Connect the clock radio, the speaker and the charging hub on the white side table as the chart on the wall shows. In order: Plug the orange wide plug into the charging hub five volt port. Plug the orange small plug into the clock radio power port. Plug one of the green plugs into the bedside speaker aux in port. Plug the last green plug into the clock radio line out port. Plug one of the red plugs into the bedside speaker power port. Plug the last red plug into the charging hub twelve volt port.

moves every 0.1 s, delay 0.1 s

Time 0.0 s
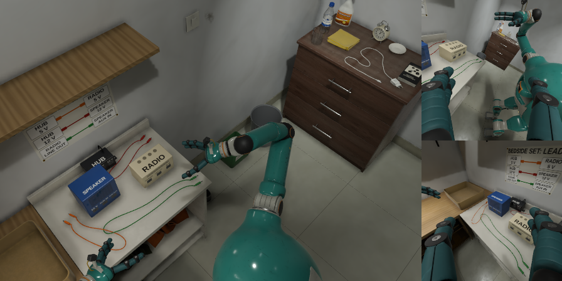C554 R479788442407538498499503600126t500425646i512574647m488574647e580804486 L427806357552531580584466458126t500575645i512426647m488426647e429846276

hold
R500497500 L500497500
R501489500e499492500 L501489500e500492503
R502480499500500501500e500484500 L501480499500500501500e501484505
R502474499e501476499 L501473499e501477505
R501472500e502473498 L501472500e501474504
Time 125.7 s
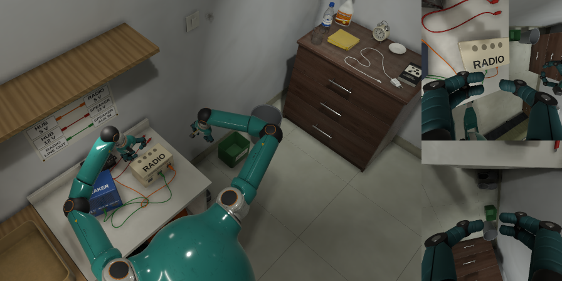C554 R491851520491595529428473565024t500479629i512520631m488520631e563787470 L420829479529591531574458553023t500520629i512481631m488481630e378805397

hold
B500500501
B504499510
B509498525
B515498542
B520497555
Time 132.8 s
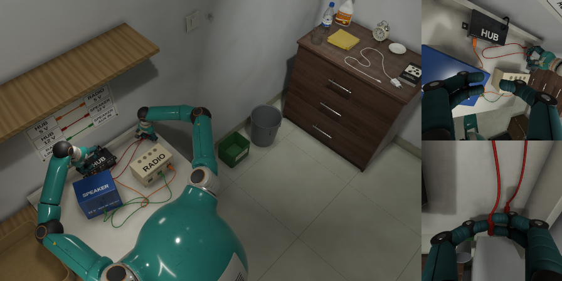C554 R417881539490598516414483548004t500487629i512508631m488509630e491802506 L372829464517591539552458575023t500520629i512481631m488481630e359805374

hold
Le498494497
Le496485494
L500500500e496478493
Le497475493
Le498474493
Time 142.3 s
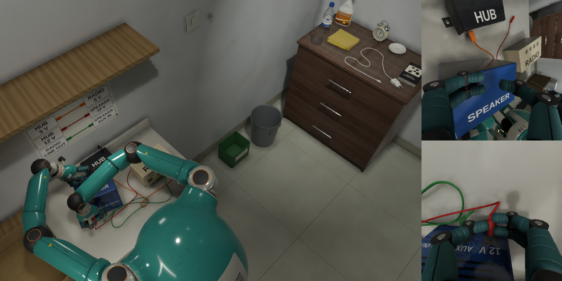C554 R371881419505599510413509451004t500487629i512508631m488509630e423807462 L363846455548581533577443529021t500520629i512481631m488483630e354800364

R497500506 Lm500494503
R496500507
R496500506 Lm500492504
R497500505
Lm500491505
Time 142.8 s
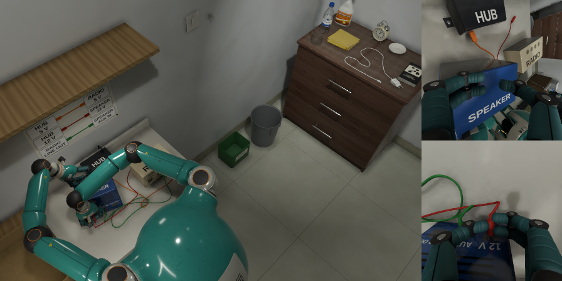C554 R370881421505599510413509452004t500487629i512508631m488509630e423807463 L363846455548582532577443529020t500520629i512481631m488484629e354800365

Li500500499
Lm500490505
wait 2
R498499504 Li500500501m500490505
R497499506 Lm500489505
R496500508
R495500511 Lm500489504
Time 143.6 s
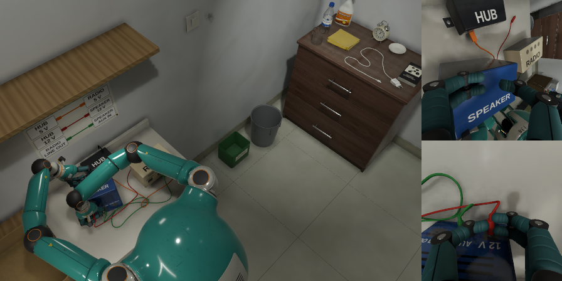C554 R370881421505599509413509451004t500487629i512508631m488509631e423807463 L363846455548582532577444529021t500520629i512481631m488483631e354799365

R495499511e500495501
R495499511
R495500511 Lm500489504
R496500508
Lm500489503
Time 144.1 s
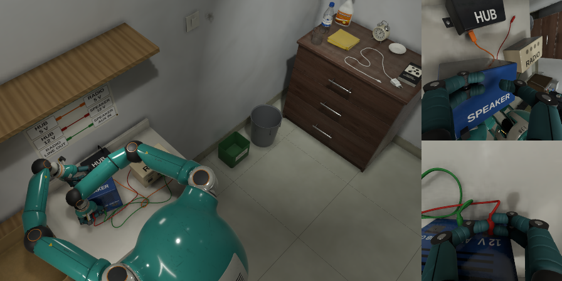C554 R369881423505599509413509451004t500487629i512508631m488509631e423806463 L363846455548582532577443529021t500520629i512481631m488482631e354799365

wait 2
R498499505
R499499502t500515490i500487492m500486492
R500500499 L500510500500500498500
R501500497500500500500
R502500497 Lm500489504
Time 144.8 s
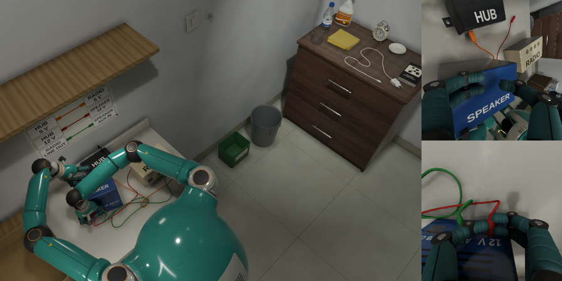C554 R369881423505599510413509452004t500488629i512508631m488509631e423806463 L363846455548582532577443529022t500520629i512481631m488482631e354799365

hold
R501499497
hold
Rt500515491
Rt500510493i500493494m500491494 L500508500
R501500497t500500498i500503498m500501498 L500506500
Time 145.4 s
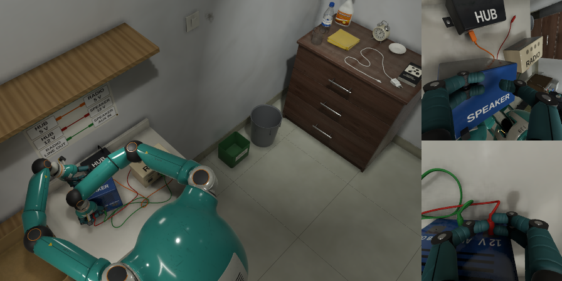C554 R369881423505599510413509452004t500488629i512508631m488509631e423806463 L363846455548582532577444530022t500520629i512481631m488482631e354799365

Rt500493500i500510499m500509499 L500502500
Rt500492501i500511500m500510500 L499496499m500489504
R500498498t500492501m500509500 L497489498
R500497499t500497501i500504501m500504501 L495482498m500495502
R500493498i500501500m500501500 L496477497m500505498e501485499
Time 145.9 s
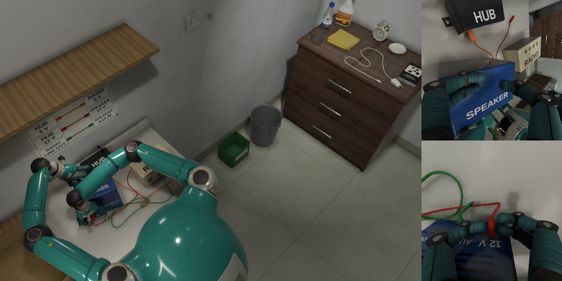C554 R370881422505599510413509451020t500481629i512518630m488518631e423806463 L363843455549581532577443529026t500520629i512481631m488473634e354798364

R501488497 L496477497m500509496
R501483495 L496482497
R501481494 L497490498m500505498
R500482494 L498495500
R501487495
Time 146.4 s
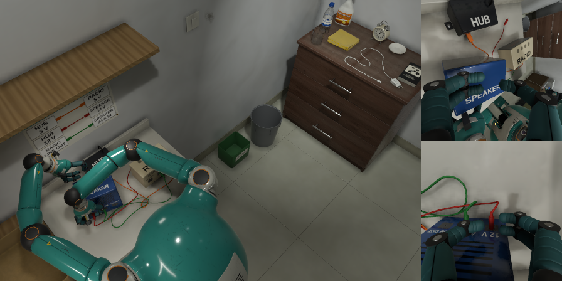C554 R370873420505599510413509451022t500480630i512519631m488519631e423802462 L361833454549581532576442529023t500520629i512481631m488480631e354793364

R501494498
L500500500
R500500500
hold
hold
hold
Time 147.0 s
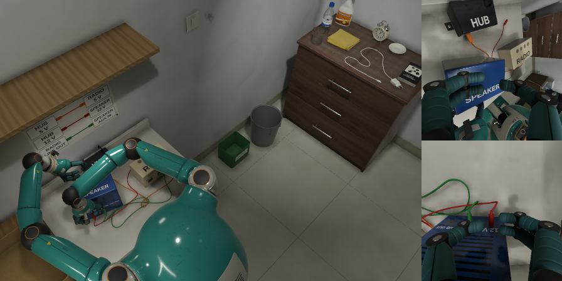C554 R370870419505599510413509451022t500480630i512519631m488519631e423800462 L361833454549581532576442529022t500520629i512481631m488481631e354792364

R505498498500502501500t500499500i500501500m500501500 L499501494499500501500t500509500i500491500m500491500
R511494495500504501500 L498502487499500503500t500515503i500483505m500483505
R518489492501506502500 L497502477498499506500t500517508i500482508m500482508
R526486491501509503500 L496503467498499509500t500512507m500488506
R535483494501513504500e511483516 L494503457498499514500m500495503
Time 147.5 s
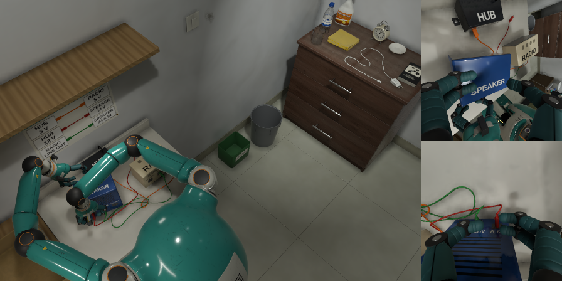C554 R374867417503599510410507456023t500479630i512520631m488520631e424798464 L360834448545584531579446530048t500533633i512468635m488467635e352791358

R542482500501515505500 L493505449497498519500
R545483509501517506500 L492505444497496524500
R546486519501518506500 L493505442498496527500
R546490528500518505500 L494505442497497526500e505480447
R545492535500518505500 L493506442496498523500e508484452
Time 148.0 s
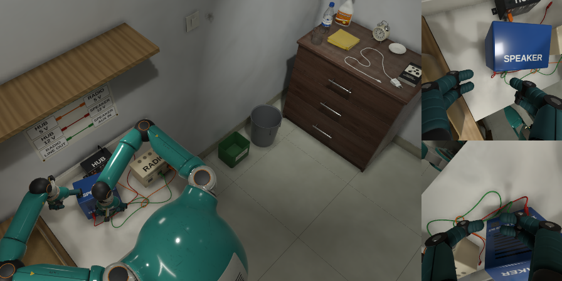C554 R399858421495599513401496486024t500479630i512520631m488520631e435790478 L355836417504596528591485538060t500539637i512462639m488462638e349781330

R541493540500517505500 L492506444494498517500
R537494542500516505500 L492506447493498511500
R527494545500513504500 L493505455492499505500
R517493549500511503500e555494523 L494505463492500500500
R505494552500508502500e552493518 L495503474493500498500
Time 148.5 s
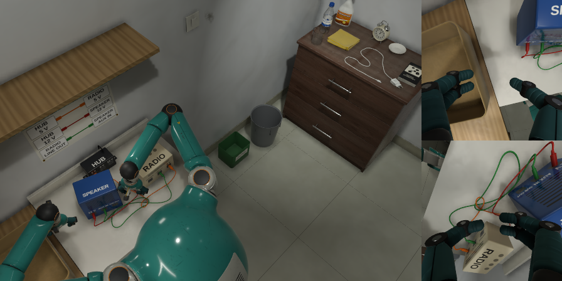C554 R416854441489598514402487513024t500479630i512520631m488520631e461786497 L351839391481596519591510540060t500539637i512462639m488462638e353777307

R496494554500506502500 L497502484495500498500
R491494557500505502500 L499501493
R489495558500504502500
R488500558500503501500 L500500500
R489505559500503501500
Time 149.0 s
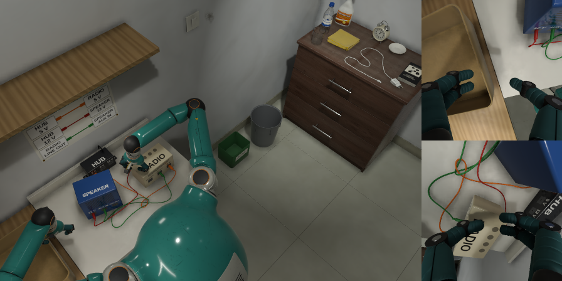C554 R414851474486598515405483525024t500479630i512520631m488520631e485785503 L350840383483598512591511540060t500539637i512462639m488462638e355778302

R490512560
R491518560501501501500
R492524559e503510502
R494527557e499511502
R495525549e495511502 Le501497500
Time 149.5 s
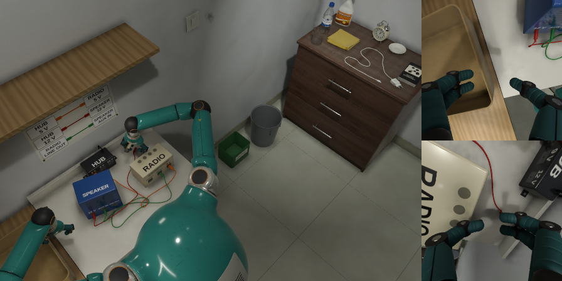C554 R409860507486598515405482527024t500479630i512520631m488520631e491790505 L350840383483598512591511540060t500539637i512462639m488462638e355778302

R496521539
R496513527
R498511517
R498504508
hold
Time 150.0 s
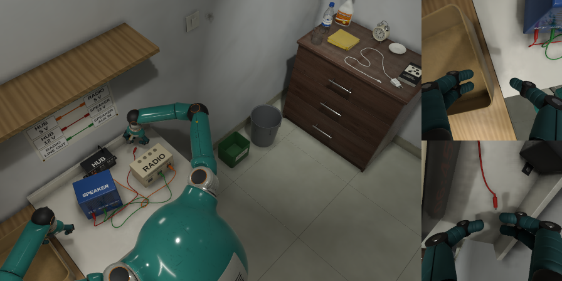C554 R407868523486598515405482527024t500479630i512520631m488520631e488795505 L350840383483598512591511540060t500539637i512462639m488462638e355777302

hold
R500500500500501500500
hold
hold
hold
R498505499499499499500
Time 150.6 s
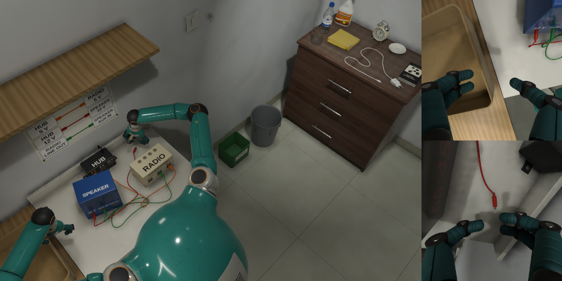C554 R407868523486598515406482528024t500479630i512520631m488520631e488795505 L350840383483598512591511540060t500539637i512462639m488462638e355777302

R495510499499499497500
R493517500498499494500
R490521500498498493500
R489523500497498493500
R490522500497498493500
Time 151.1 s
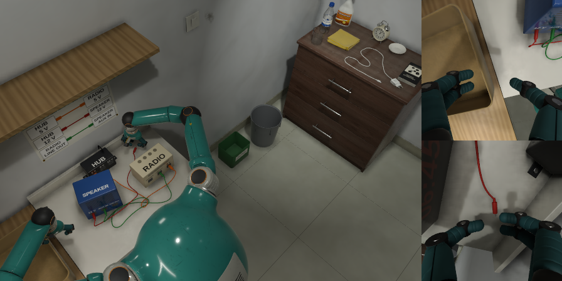C554 R403876523494599512404491526024t500479630i512520631m488520631e480799505 L350840383483598512591511540060t500539637i512462639m488462638e355777302

R492519500498498494500
R494513500499499496500
R497506500499500498500
hold
hold
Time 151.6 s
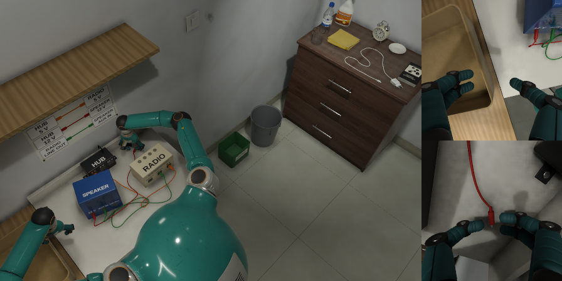C554 R400884523502600508403500524024t500479630i512520631m488520631e470805502 L350840383483598512591511540060t500539637i512462639m488462638e355777302

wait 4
R500500501
hold
hold
hold
R501503500
R501507500
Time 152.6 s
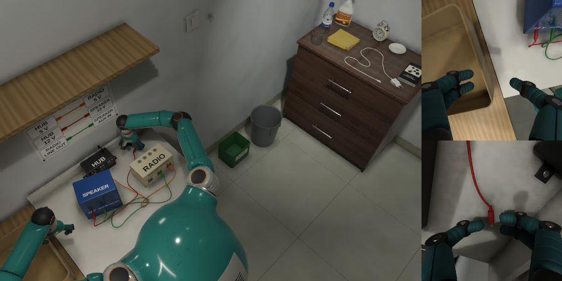C554 R400884523502600508403500524024t500479630i512520631m488520631e470805502 L350840383483598512591511540060t500539637i512462639m488462638e355777302

R501510499500499500500
R501512499
R500512500
R500510500
R500507500e497500499
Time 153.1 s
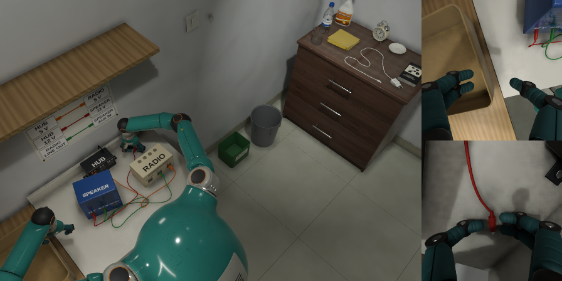C554 R401889523502600508403500523024t500479630i512520631m488520631e470808502 L350840383483598512591511540060t500539637i512462639m488462638e355777302

R500505500
hold
hold
Ri500501501
hold
Ri500501502
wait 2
Rt500505500i500496501m500495500
hold
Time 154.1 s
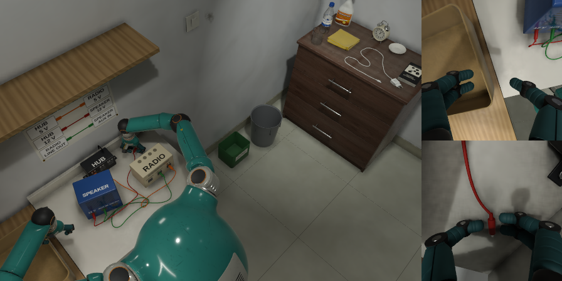C554 R401890523501600508403499523023t500479629i512519630m488520631e469808502 L350840383483598512591511540060t500539637i512462639m488462638e355777302

Ri500496501m500495500
Rt500503500i500496501m500495500
Rt500503500i500496501m500495500
Ri500496501m500495500
Rt500503500i500496501m500495500
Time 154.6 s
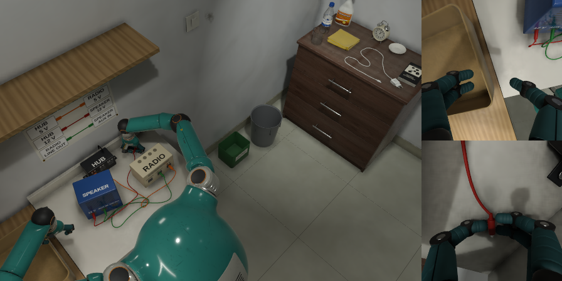C554 R401890523501600508403499523011t500485629i512514630m488513631e469808502 L350840383483598512591511540060t500539637i512462639m488462638e355777302

Rt500498500i500496501m500499500
Rt500501499i500499500m500498498
Rt500507496i500496498m500494496
Rt500513492i500492495m500490494
Rt500514492i500491495m500489494
